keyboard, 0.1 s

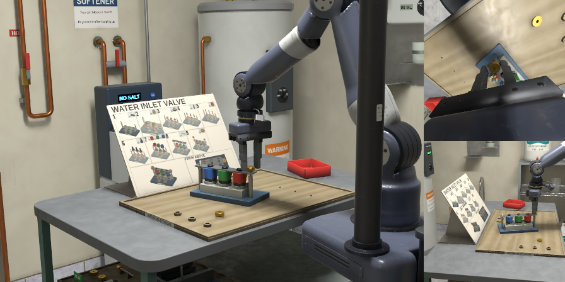R 98 384 1615, 0 100 0, -87 0 -50, 32. Base. Camera 501, 0 19 98, 100 2 0

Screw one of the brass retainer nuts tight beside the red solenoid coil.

> f1 s1 q1 x14
